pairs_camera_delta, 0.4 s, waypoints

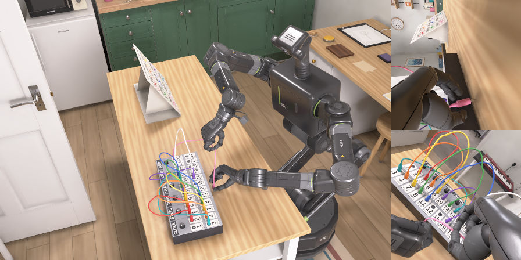R 74 79 1515, 7 77 63, -88 35 -33, 0, tips 18 40 107, 19 52 108, 6 45 62, -10 43 56, -22 42 51. L 81 227 1576, -73 58 36, 23 71 -67, 24, tips 15 -27 125, 24 -66 125, 6 -66 126, -10 -40 66, -21 -39 60. Base. Camera 1213, -6 -77 -63

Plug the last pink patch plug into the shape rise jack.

R: position x=+0 y=+0 z=+0 grip=+1 thumb thumb_x=+2 thumb_y=+21 thumb_z=-16 index index_x=+5 index_y=-20 index_z=-16 middle middle_x=+0 middle_y=+0 middle_z=+0 ring ring_x=+0 ring_y=+0 ring_z=+0 little little_x=+1 little_y=-1 little_z=+0 | L: position x=+0 y=+0 z=+0 grip=-9 thumb thumb_x=+0 thumb_y=-6 thumb_z=+0 index index_x=+0 index_y=+5 index_z=+0 middle middle_x=+0 middle_y=+6 middle_z=+0 ring ring_x=+0 ring_y=+0 ring_z=+0 little little_x=+0 little_y=+0 little_z=+0 | base forward=+0 left=+0 turn_left=+0.0
